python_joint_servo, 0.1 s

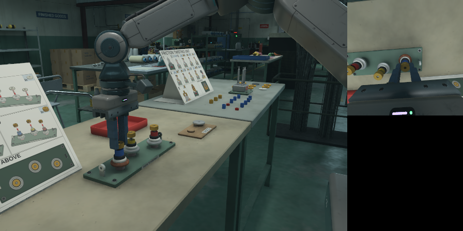R joints 24 46 47 86 -36 63 -149, 631 53 84, 0 0 -100, 1 100 0, 24. Torso joints 493. Base. Camera 232 543 326, 44 -86 -27, -89 -46 0
arm.servo_j([0.416, 0.807, 0.814, 1.504, -0.628, 1.107, -2.601])
arm.gripper.move(0.024)
torso.move(0.493)
base.move(0.000, 0.000, 0.000)

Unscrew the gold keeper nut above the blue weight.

arm.servo_j([0.441, 0.823, 0.858, 1.506, -0.655, 1.120, -2.774])
arm.gripper.move(0.039)
